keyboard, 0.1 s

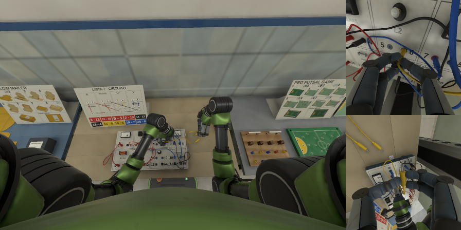R 147 698 259, -21 86 -46, 7 -45 -89, 6, tips 0 -12 128, 12 12 130, -12 11 130. L -60 829 239, -20 95 -23, 97 22 7, 0, tips 0 0 143, 12 -13 145, -12 2 145. Base. Head 0 62. Camera 905, 0 88 47, 100 0 0

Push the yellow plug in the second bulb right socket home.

R> x6
